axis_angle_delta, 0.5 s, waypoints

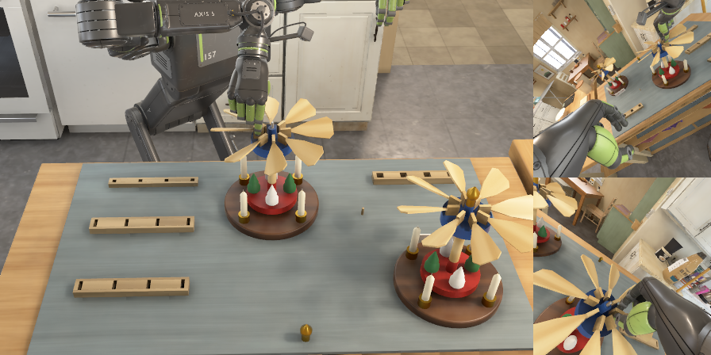R 472 -145 228, 7 -6 -100, 78 -61 10, 0, tips 16 40 124, 17 55 125, 7 45 63, -10 43 56, -22 42 51. L 359 269 310, 0 -1 -100, -87 49 0, 32, tips 15 -23 124, 24 -71 125, 6 -70 126, -10 -40 66, -21 -39 60. Base. Camera 1348 -704 1008, -63 42 -66, 55 83 0

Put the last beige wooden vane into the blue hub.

right position: 0.0 -0.1 -1.1; rotation: -0.08 -0.09 -0.99 0.5; thumb: 0.4 2.2 -1.0; index: 0.3 -2.2 -1.1; middle: 0.0 0.0 0.0; ring: 0.0 0.0 0.0; little: 0.0 0.0 0.0
left position: 0.0 0.0 0.0; rotation: 0.91 -0.37 -0.19 0.1; gripper: 3.3; thumb: 0.0 0.0 0.0; index: 0.0 -0.1 0.0; middle: 0.0 -0.1 0.0; ring: 0.0 0.0 0.0; little: -0.1 0.0 0.0
base: 0.0 0.0 0.0
